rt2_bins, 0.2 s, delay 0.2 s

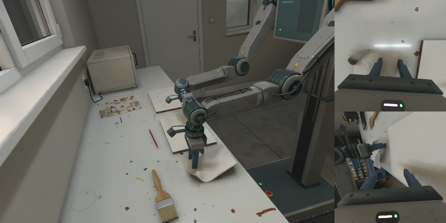R 692 89 79, 0 87 -50, 0 -50 -87, 76. L 769 281 14, 10 -1 -99, -9 -100 0, 44. Camera 949 892 565, -15 -88 -45, -97 22 -11

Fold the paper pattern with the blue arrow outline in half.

0 128 128 128 128 128 128 79 128 129 131 128 128 128 152
